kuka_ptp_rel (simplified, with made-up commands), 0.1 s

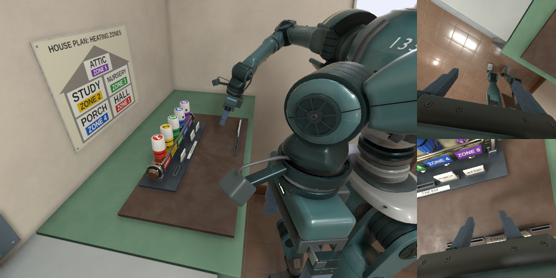R joints 90 86 -115 126 -122 63 -113, 367 -375 92, 28 -8 -96, -28 -96 0, 52. L joints -33 130 28 123 -67 64 -132, 370 270 236, 0 0 -100, 0 -100 0, 110. Torso joints 491. Base. Camera 488 437 520, -6 -84 -54, -100 7 0

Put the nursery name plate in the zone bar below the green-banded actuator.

R: PTP_REL {A1 0.61, A2 5.73, A3 -0.50, A4 2.23, A5 0.51, A6 -0.11, A7 -4.09}
L: PTP_REL {A1 0.36, A2 -0.05, A3 0.13, A4 -0.07, A5 0.35, A6 0.40, A7 -0.17}
SET_torso({t1 -2.7})
